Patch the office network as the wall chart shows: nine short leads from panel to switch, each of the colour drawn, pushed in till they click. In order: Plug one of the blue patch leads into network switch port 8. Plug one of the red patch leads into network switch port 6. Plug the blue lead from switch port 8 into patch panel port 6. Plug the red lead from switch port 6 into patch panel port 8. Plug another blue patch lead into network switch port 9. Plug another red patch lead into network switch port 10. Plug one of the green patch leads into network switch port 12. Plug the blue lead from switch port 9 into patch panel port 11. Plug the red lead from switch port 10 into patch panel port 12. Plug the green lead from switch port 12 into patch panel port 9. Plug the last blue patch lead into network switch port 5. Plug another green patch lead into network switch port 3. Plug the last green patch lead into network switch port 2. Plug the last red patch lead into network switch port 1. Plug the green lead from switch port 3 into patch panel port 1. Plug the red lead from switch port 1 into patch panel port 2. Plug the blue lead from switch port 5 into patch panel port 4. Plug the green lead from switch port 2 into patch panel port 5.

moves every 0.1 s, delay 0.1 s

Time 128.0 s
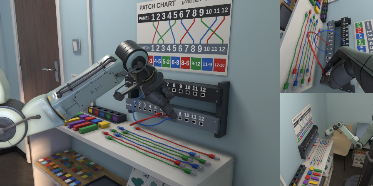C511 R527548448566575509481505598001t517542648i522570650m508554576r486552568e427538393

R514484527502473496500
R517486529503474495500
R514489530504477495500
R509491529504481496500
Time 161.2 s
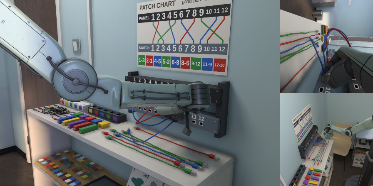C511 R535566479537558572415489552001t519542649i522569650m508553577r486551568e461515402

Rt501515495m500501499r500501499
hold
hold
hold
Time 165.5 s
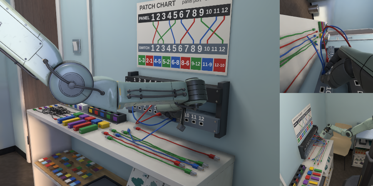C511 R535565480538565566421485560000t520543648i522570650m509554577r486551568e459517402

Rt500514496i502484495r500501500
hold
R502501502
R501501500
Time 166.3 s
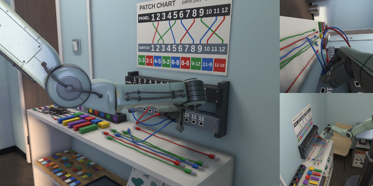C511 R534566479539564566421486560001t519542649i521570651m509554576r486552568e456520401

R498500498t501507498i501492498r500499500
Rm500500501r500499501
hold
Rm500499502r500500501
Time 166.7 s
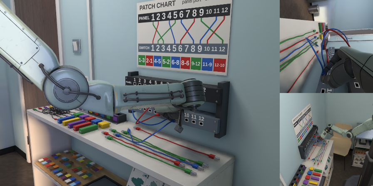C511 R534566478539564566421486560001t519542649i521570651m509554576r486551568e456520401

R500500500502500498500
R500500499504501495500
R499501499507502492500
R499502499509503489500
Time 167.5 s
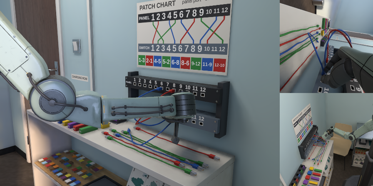C511 R534566478551546573422490561001t519542649i521570651m509553578r486551568e448527398

Rr500500501
hold
hold
R500499501499501499500
R500499502499503497500
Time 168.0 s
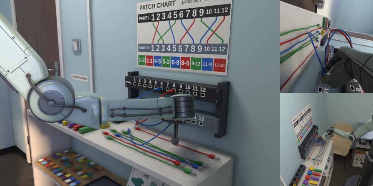C511 R534566478552546572422491562001t519542649i521570651m509553578r486551569e448527398

R501499503
R502500503
R503499503
R502500503
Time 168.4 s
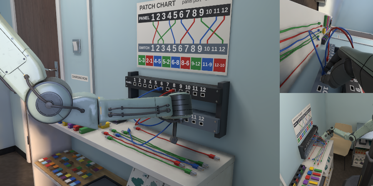C511 R535565479554545571423493564001t519542649i521570651m509553578r486551569e447527398

R503500504t501510497i502490497r500500499
R504500504t501511497i502489497m500501499
R504500504t501512496i502487496
Rt501513496i502486495m500501498r500500499
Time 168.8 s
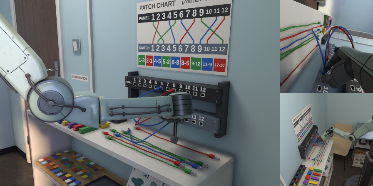C511 R536565480554545571423493564001t520542649i522570651m509554577r486551568e448527399

Rt501515496i502484495
Rt501515495
hold
R501500501i503484494
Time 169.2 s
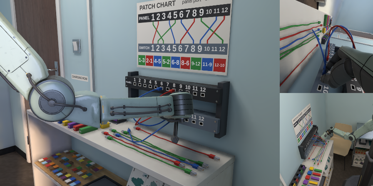C511 R536565480554545571423493564001t519543649i521570651m509554576r486551568e448527399

hold
hold
hold
hold
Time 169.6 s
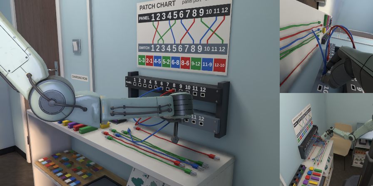C511 R536565480554545571423493564001t519542649i522569650m509554576r486551568e448527399

hold
hold
hold
hold
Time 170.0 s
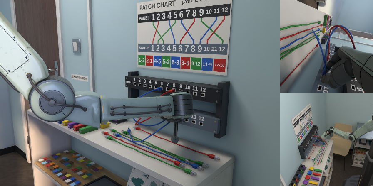C511 R536565480554545571423493564001t518542649i522569650m509554576r486551568e448527399

hold
hold
hold
hold
hold
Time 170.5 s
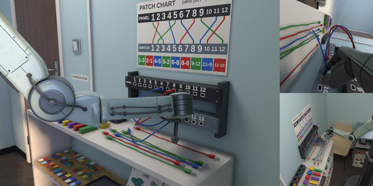C511 R536565480554545571423493564001t518542649i522569650m509554576r486551568e448527399

hold
hold
hold
hold
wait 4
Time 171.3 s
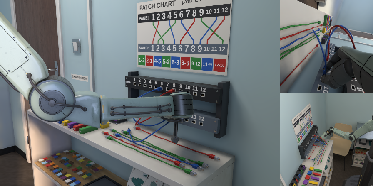C511 R536565480554545571423493563001t518542649i522569650m509554576r486551568e448527399

hold
R499500498
R496500496
R494500494t503514497i502487496
R494500494t503510498i501491497r500501499
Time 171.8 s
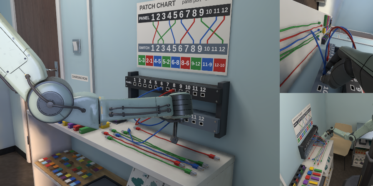C511 R534565479554545571423493564001t517542649i522569650m509554576r486551568e446528398

R496500496t503508498i501492498r500501500
Rm500499501r500500501
hold
Rm500499502r500499501
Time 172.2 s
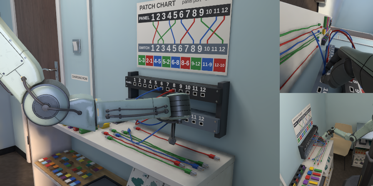C511 R533566478554545571423493564001t518541649i522570651m509554576r486552568e445529397

hold
hold
hold
hold
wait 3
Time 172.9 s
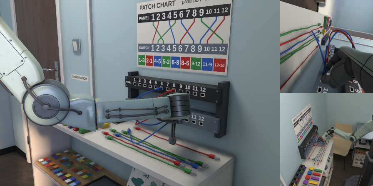C511 R533566478554545571423493564001t519541649i522570651m509553578r486551569e445529397

hold
hold
hold
hold
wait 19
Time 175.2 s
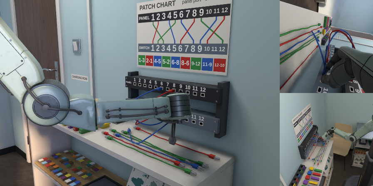C511 R533566478554545571423493564001t519541649i522570651m509553578r486551569e445529397

hold
R501500501500501502500
R503500502501501505500
R503500503501501506500
R503501503501501505500
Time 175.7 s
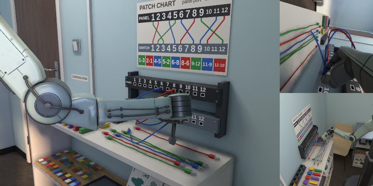C511 R534566479553547571425488564001t519541649i522570651m509553578r486551569e447527398

R502501502501501503500
hold
hold
hold
hold
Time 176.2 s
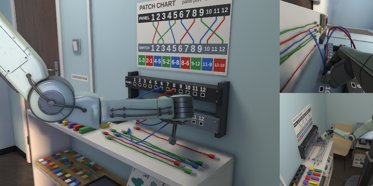C511 R535566479552548571425485565001t519541649i522570651m509553578r486551569e448527398

hold
hold
hold
hold
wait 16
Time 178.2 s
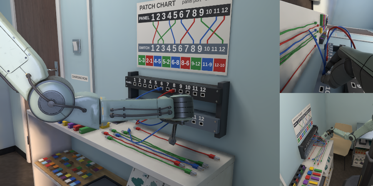C511 R535566479552548571425485565001t519541649i522570651m509553578r486551569e448527398

hold
hold
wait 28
R500500501501501500500
R502500502
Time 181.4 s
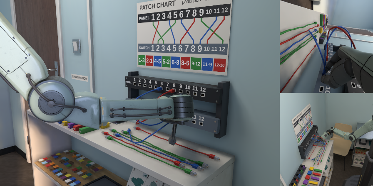C511 R535566479552547571426485565001t519541649i522570651m509553578r486551569e448527398

R502500503500501500500
R503499503
R503500503
R503500503
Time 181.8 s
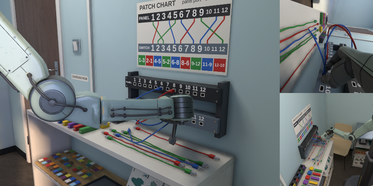C511 R536566480553548570426485566001t519541649i522570651m509553578r486551569e449526399

R503499503t502509498i501491497
Rt501509498
Rt501510498i501490497
Rt501512497i501489497m500501499
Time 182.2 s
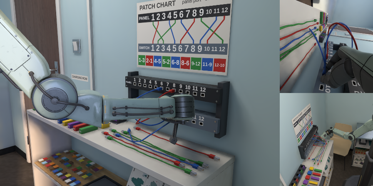C511 R537566481553548570426485566001t519541649i522569651m509553578r486551569e450525399

Rt501513496i501488496r500500499
Rt502515495i502485495m500501498
Rt502517495i503483494r500501499
R501500502
R502500503
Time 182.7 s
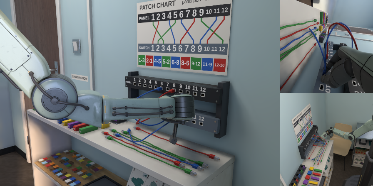C511 R537566481553548570426485566001t519542649i522569651m509554576r486552568e450525399

R503500504
R503500504
hold
R502500503
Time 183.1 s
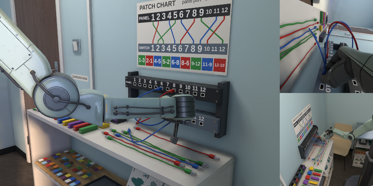C511 R537566482553548570426485566001t519542649i522569651m509554576r486552567e450525400

hold
R502500503
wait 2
R501500501t501509498i501492498
R499500499500499500500t500501500i500499500
R498500497498496499500t500499500i500501500
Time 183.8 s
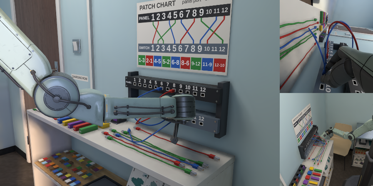C511 R537566482553548570426485566001t519542649i522570651m509554576r486552567e451525399

R496500495495492497500
R494500493493490496500t500500499i500501499
R494500493493489496500t501500500
R495500494493489497500t501496499i500505499m500500501r500500501
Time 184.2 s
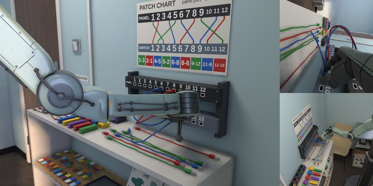C511 R535566480547551573418493557005t518539649i522571651m509554576r486552567e454522400

R496500495494490497500t501495499i499506499m500501504r500498505
R498500497496494498500t501496499i499504500m499498508r500499506
Rt500499500m500496507r500499506
R499500500t500501500m499499505r500499506
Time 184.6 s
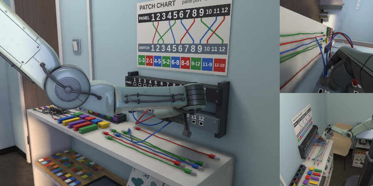C511 R534566478540554574412500548011t519535648i521577650m508553581r487551573e457519401

Rt500502500m500500503r500498505
Rm500500503r500498504
Rm500499504
Rt500502500i500496500m500500504r500500502
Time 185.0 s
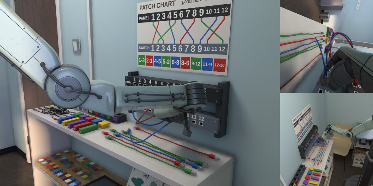C511 R534567478540554574412500548008t520537648i521576650m508552586r487548579e457519401

Rt500504500i500495500r500500501
Ri500494500
Rt500504500i501494500
Rt500504500i501494500
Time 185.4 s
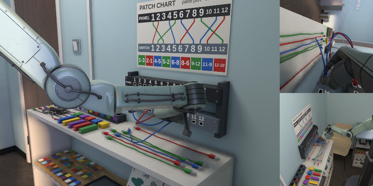C511 R534567478540554574412500548003t520540648i521571650m508552589r487548580e457519401

Rt500499500i501494500
Rt500501500i500497500
Rt501514496i502485495m500500498r500500498
Rt503528490i505474488m500500496r500500496
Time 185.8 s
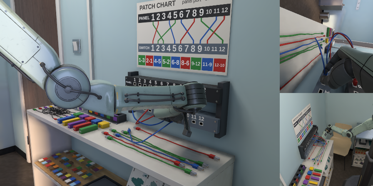C511 R533567478540554574412500548000t520540649i522567651m508552589r487548580e457519401

Rt504538484i507465481
Rt504538482i508464480m500500496r500500496
Rt504537482i508464479m500500496r500500497
R500500502m500500496r500500497
